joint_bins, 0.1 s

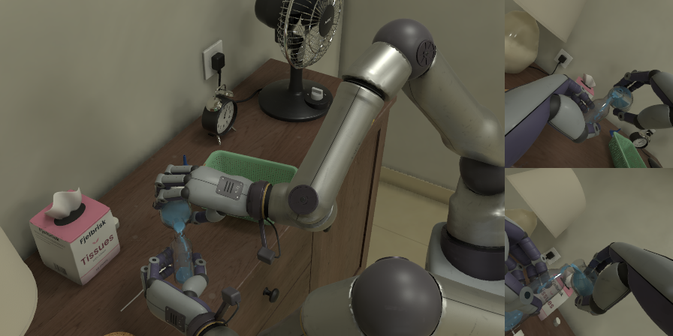R joints -36 42 103 57 -71 -65, 620 -72 217, 69 -38 -62, 68 4 73, 46, tips 17 17 137, 25 77 138, 5 80 138, -14 76 134. L joints -2 48 111 -61 -57 88, 606 -11 154, -7 -98 -17, -99 9 -8, 31, tips 18 -26 137, 24 -73 138, 5 -74 137, -14 -72 133. Camera 473 698 933, 1 -77 -63, -100 1 -2

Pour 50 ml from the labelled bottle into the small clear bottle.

128 128 128 128 128 127 74 128 128 128 128 128 128 128 128 128 128 128 128 128 128 128 128 128 128 39 128 128 128 128 128 128 128 128 128 128 128 128
